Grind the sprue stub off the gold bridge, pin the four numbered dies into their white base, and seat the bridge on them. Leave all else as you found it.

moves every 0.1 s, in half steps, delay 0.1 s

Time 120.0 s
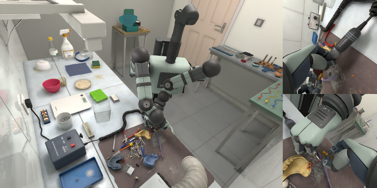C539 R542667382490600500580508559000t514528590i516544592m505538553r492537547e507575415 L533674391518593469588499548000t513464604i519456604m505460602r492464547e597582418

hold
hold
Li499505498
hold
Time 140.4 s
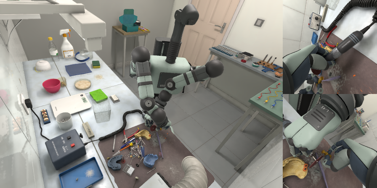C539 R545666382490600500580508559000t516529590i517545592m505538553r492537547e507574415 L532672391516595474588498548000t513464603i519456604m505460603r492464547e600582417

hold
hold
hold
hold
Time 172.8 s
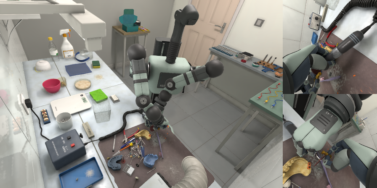C539 R541664382493600499584506554000t514529590i516544593m505538553r492537547e503573417 L532672391516595474588498548000t513464603i519456604m505460603r492464547e600582417

hold
hold
hold
hold
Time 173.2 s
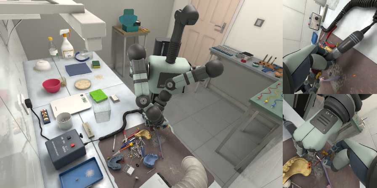C539 R541664382493600499584506554000t514529590i516544593m505538553r492537547e503573417 L532672391516595474588498548000t513464603i519456604m505460603r492464547e600582417

hold
hold
hold
hold
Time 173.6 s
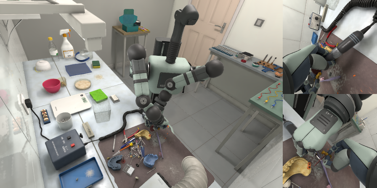C539 R541664382493600499584506554000t514529590i516544593m505538553r492537547e503573417 L532672391516595474588498548000t513464603i519456604m505460603r492464547e600582417

hold
hold
hold
hold
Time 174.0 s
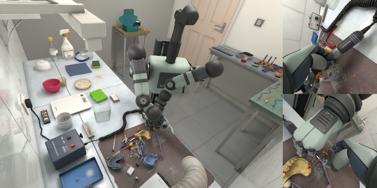C539 R541664382493600499584506554000t514529590i516544593m505538553r492537547e503573417 L532672391516595474588498548000t513464603i519456604m505460603r492464547e600582417

hold
Li499506498
hold
hold
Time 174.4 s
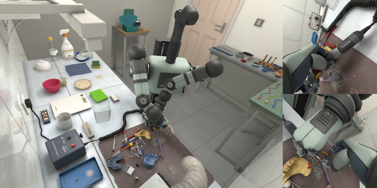C539 R541664382493600499584506554000t514529590i516544593m505538553r492537547e503573417 L532672391516595474588498548000t513464603i519456604m505460603r492464547e600582417

hold
hold
hold
hold
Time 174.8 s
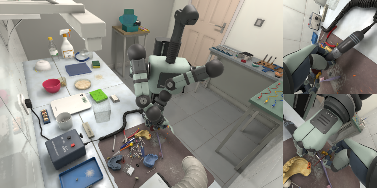C539 R541664382493600499584506554000t514529590i516544593m505538553r492537547e503573417 L532672391516595474588498548000t513464603i520456604m505460603r492464547e600582417

hold
R499498502
hold
hold
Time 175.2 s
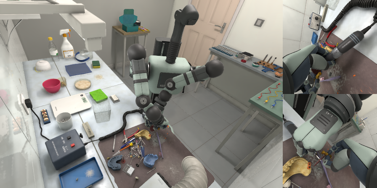C539 R541664382493600499584506554000t514529590i516544593m505538553r492537547e503573417 L532672391516595474588498548000t513464603i520456604m505460603r492464547e600582417

hold
hold
hold
R502500501
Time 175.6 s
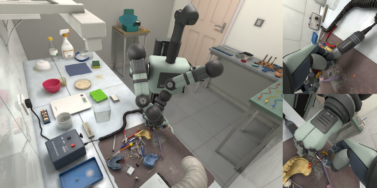C539 R541664382493600499584506554000t514529590i516544593m505538553r492537547e502573417 L532672391516595474588498548000t513464603i520456604m505460603r492464547e600582417

hold
hold
hold
hold
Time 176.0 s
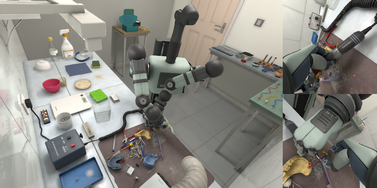C539 R541664382493600499584506554000t514529590i516544593m505538553r492537547e503573417 L532672391516595474588498548000t513464603i520456604m505460603r492464547e600582417

hold
R503498502
R505498503
hold
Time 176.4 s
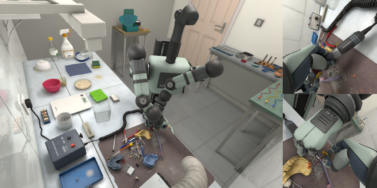C539 R541664382493600499584506554000t514529590i516544593m505538553r492537547e503573417 L532672391516595474588498548000t513464603i520456604m505460603r492464547e600582417

hold
hold
hold
R503498502t502506497i501495496
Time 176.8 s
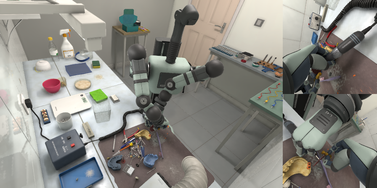C539 R542664382493600499584506554000t514529590i516544593m505538553r492537547e503573417 L532672391516595474588498548000t513464603i520456604m505460603r492464547e600582417

R504498501 Li498506497
hold
hold
hold
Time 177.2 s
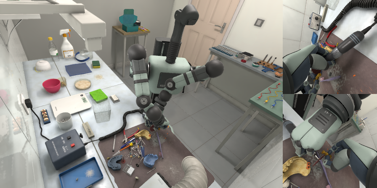C539 R542664382493600499584506554000t515529590i516544592m505538553r492537547e503573417 L532672391516595474588498548000t513464603i519456604m505460603r492464547e600582417

hold
hold
hold
hold
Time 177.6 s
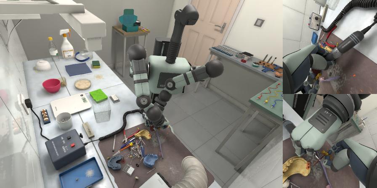C539 R542664382493600499584506554000t515529590i516544592m505538553r492537547e503573417 L532672391516595474588498548000t513464603i519456604m505460603r492464547e600582417

hold
hold
hold
hold
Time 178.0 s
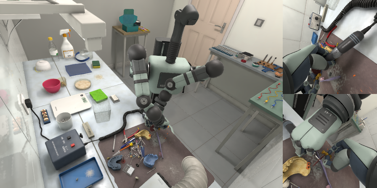C539 R542664382493600499584506554000t515529590i516544592m505538553r492537547e503573417 L532672391516595474588498548000t513464603i519456604m505460603r492464547e600582417

hold
hold
hold
hold
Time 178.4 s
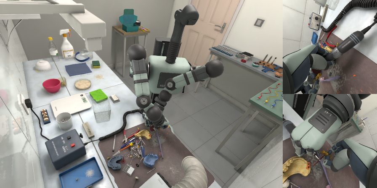C539 R542664382493600499584506554000t515529590i516544592m505538553r492537547e503573417 L532672391516595474588498548000t513464603i519456604m505460603r492464547e600582417

hold
hold
hold
hold
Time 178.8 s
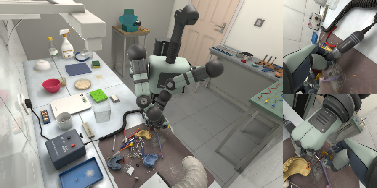C539 R542664382493600499584506554000t515529590i516544592m505538553r492537547e503573417 L532672391516595474588498548000t513464603i519456604m505460603r492464547e600582417

hold
hold
hold
hold
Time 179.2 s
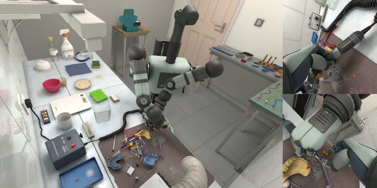C539 R542664382493600499584506554000t515529590i516544592m505538553r492537547e503573417 L532672391516595474588498548000t513464603i519456604m505460603r492464547e600582417

hold
hold
hold
hold
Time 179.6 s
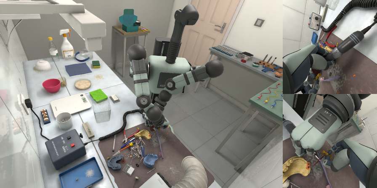C539 R542664382493600499584506554000t515529590i516544592m505538553r492537547e503573417 L532672391516595474588498548000t513464603i519456604m505460603r492464547e600582417

hold
hold
hold
Li499505498
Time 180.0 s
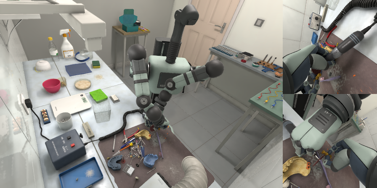C539 R542664382493600499584506554000t515529590i516544592m505538553r492537547e503573417 L532672391516595474588498548000t513464603i519456604m505460603r492464547e600582417

hold
hold
hold
hold
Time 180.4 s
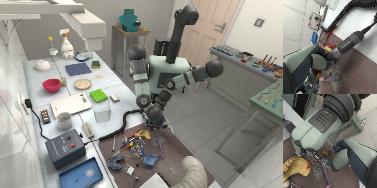C539 R542664382493600499584506554000t515529590i516544592m505538553r492537547e503573417 L532672391516595474588498548000t513464603i519456604m505460603r492464547e600582417

hold
R502500501
hold
R501502503
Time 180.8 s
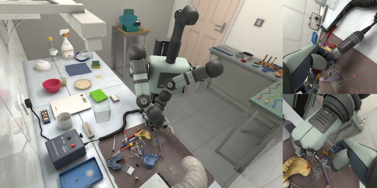C539 R542664381493600499584506554000t515529590i516544592m505538553r492537547e503573417 L532672391516595474588498548000t513464603i519456604m505460603r492464547e600582417

hold
Lt498492497
Ri501495498
hold
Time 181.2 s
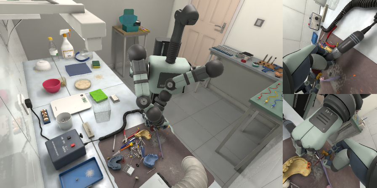C539 R542665382493600499584506554000t515529590i516544592m505538553r492537547e503573417 L532672391516595474588498548000t513464603i519456604m505460603r492464547e600582417

hold
hold
hold
hold
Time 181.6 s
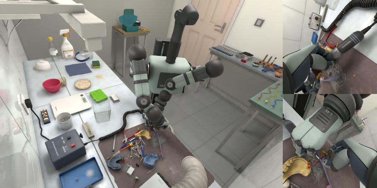C539 R542665382493600499584506554000t515529590i516544592m505538553r492537547e503573417 L532672391516595474588498548000t513464603i519456604m505460603r492464547e600582417

hold
R501500503
hold
hold
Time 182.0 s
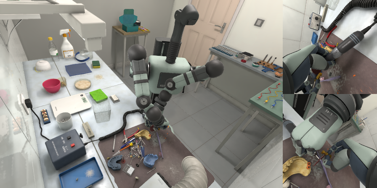C539 R542665382493600499584506554000t515529590i516544592m505538553r492537547e503573417 L532672391516595474588498548000t513464603i519456604m505460603r492464547e600582417

hold
R501498503
hold
hold
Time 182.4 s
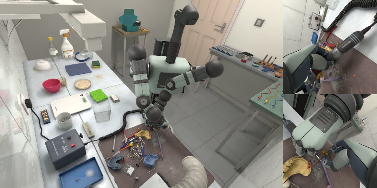C539 R542665382493600499584506554000t515529590i516544592m505538553r492537547e503573417 L532672391516595474588498548000t513464603i519456604m505460603r492464547e600582417

hold
hold
hold
hold
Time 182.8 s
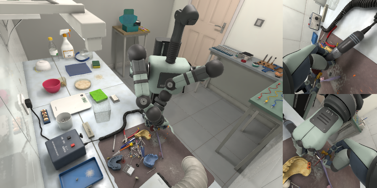C539 R542665382493600499584506554000t515529590i516544592m505538553r492537547e503573417 L532672391516595474588498548000t513464603i519456604m505460603r492464547e600582417

hold
hold
hold
hold
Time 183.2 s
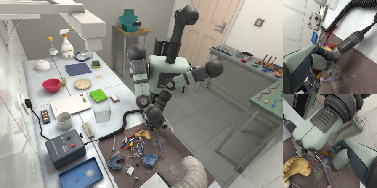C539 R542665382493600499584506554000t515529590i516544592m505538553r492537547e503573417 L532672391516595474588498548000t513464603i519456604m505460603r492464547e600582417

R499500502
hold
hold
hold
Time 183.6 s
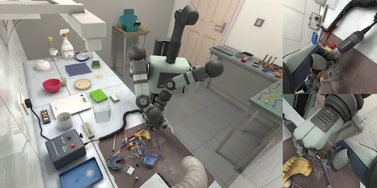C539 R541665382493600499584506554000t515529590i516544592m505538553r492537547e503573417 L532672391516595474588498548000t513464603i519456604m505460603r492464547e600582417

hold
R502498501
hold
hold
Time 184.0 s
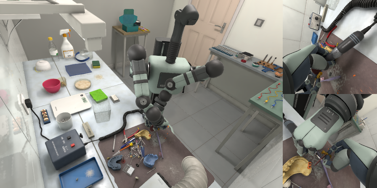C539 R541665382493600499584506554000t515529590i516544592m505538553r492537547e503573417 L532672391516595474588498548000t513464603i519456604m505460603r492464547e600582417

hold
hold
hold
hold
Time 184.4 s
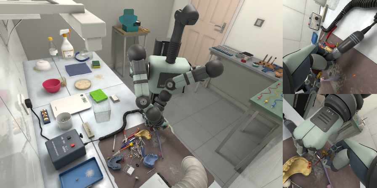C539 R541665381493600499584506554000t515529590i516544593m505538553r492537547e503573417 L532672391516595474588498548000t513464603i519456604m505460603r492464547e600582417

hold
hold
hold
hold
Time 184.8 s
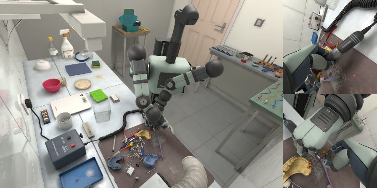C539 R541665381493600499584506554000t515529590i516544593m505538553r492537547e503573417 L532672391516595474588498548000t513464603i519456604m505460603r492464547e600582417

hold
hold
hold
hold
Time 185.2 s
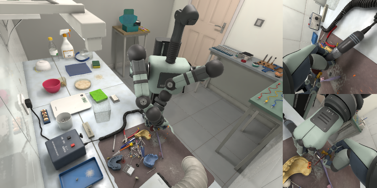C539 R541665381493600499584506554000t515529590i516544593m505538553r492537547e503573417 L532672391516595474588498548000t513464603i519456604m505460603r492464547e600582417

R499498502
hold
R502498501
hold
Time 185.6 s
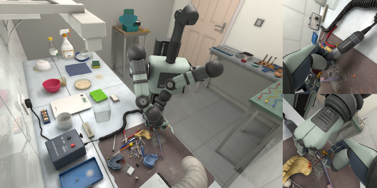C539 R541665381493600499584506554000t515529590i516544593m505538553r492537547e503573417 L532672391516595474588498548000t513464603i519456604m505460603r492464547e600582417

hold
hold
hold
hold
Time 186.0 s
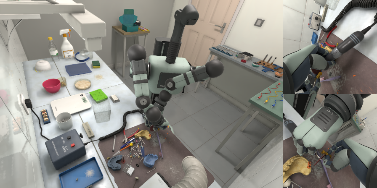C539 R541665381493600499584506554000t515529590i516544593m505538553r492537547e503573417 L532672391516595474588498548000t513464603i519456604m505460603r492464547e600582417

hold
R501498503
hold
hold
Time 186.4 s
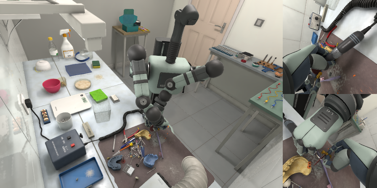C539 R541665381493600499584506554000t515529590i516544593m505538553r492537547e503573417 L532672391516595474588498548000t513464603i519456604m505460603r492464547e600582417

Lt497492497
hold
hold
hold
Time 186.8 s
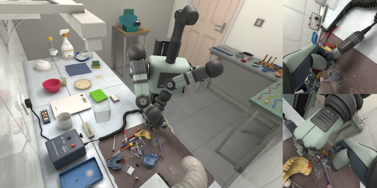C539 R541665381493600499584506554000t515529590i516544593m505538553r492537547e503573417 L532672391516595474588498548000t512464604i519456604m505460603r492464547e600582417

hold
hold
hold
hold
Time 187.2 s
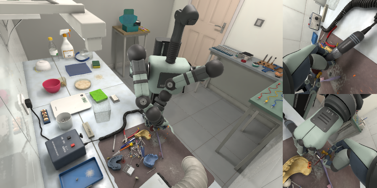C539 R541665381493600499584506554000t515529590i516544593m505538553r492537547e503573417 L532672391516595474588498548000t512464604i519456604m505460603r492464547e600582417

hold
hold
hold
hold
